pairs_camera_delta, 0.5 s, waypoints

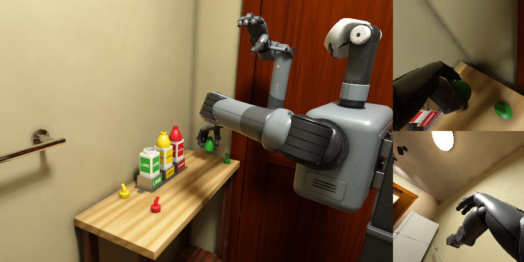R 178 -304 877, -49 51 -70, -23 -85 -47, 68, tips 17 4 124, 27 89 125, 6 89 125, -16 89 121. L 66 70 1317, -4 96 29, 70 23 -67, 48, tips 16 -14 123, 26 -79 125, 6 -79 125, -15 -73 121. Base. Camera 521, 4 -96 -28

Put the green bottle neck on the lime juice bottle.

R: rotation rx=+0.0 ry=+0.4 rz=+0.1 grip=+1 thumb thumb_x=+0 thumb_y=+0 thumb_z=+0 index index_x=+0 index_y=-1 index_z=+0 middle middle_x=+0 middle_y=+0 middle_z=+0 ring ring_x=+0 ring_y=+0 ring_z=+0 | L: position x=-7 y=-45 z=-97 rotation rx=+0.7 ry=-20.3 rz=-5.9 grip=-15 thumb thumb_x=+2 thumb_y=-12 thumb_z=-1 index index_x=-1 index_y=+8 index_z=-1 middle middle_x=+0 middle_y=+7 middle_z=-1 ring ring_x=+0 ring_y=+1 ring_z=+0 | base forward=+0 left=+0 turn_left=+0.0
